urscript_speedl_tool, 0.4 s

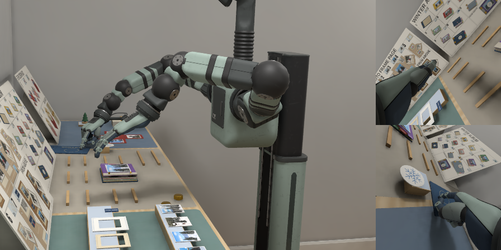R -351 469 1873, -9 99 -11, -60 -14 -78, 0, tips 27 66 79, 25 94 101, 4 34 54, -8 31 49. L -149 334 1272, -1 100 0, 98 1 22, 15, tips 48 -85 66, 22 -114 88, 3 -111 99, -14 -112 91. Base. Camera 469, 1 19 98, 100 -3 0

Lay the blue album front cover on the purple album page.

speedl(in_tool([0.000, 0.000, 0.000, 0.00, 0.00, 0.00]), a=5) # right
rq_move(255) # right
set_thumb([0.000, 0.000, 0.000]) # right
set_index([0.000, -0.002, 0.000]) # right
set_middle([0.000, 0.000, 0.000]) # right
set_ring([0.000, 0.000, 0.000]) # right
speedl(in_tool([0.000, 0.000, 0.000, 0.00, 0.00, 0.00]), a=5) # left
rq_move(255) # left
set_thumb([-0.044, 0.031, 0.021]) # left
set_index([0.003, 0.036, 0.023]) # left
set_middle([0.001, 0.118, -0.111]) # left
set_ring([0.011, 0.151, -0.110]) # left
set_base([0.000, 0.000, 0.000])
